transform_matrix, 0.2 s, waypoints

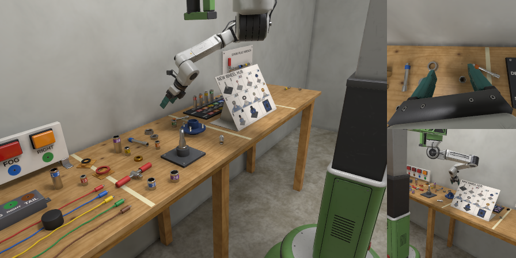R 797 -1 146, 63 11 -77, 17 -98 1, 76. Base. Camera -151 941 567, 59 -71 -40, -78 -62 -5
matrix: 0.761 0.173 0.626 0.797 0.137 -0.985 0.105 -0.001 0.634 0.006 -0.773 0.146; gripper: 0.076
base: 0.000 0.000 0.000

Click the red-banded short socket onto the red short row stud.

matrix: 0.755 0.225 0.615 0.786 0.183 -0.974 0.132 0.056 0.629 0.013 -0.777 0.140
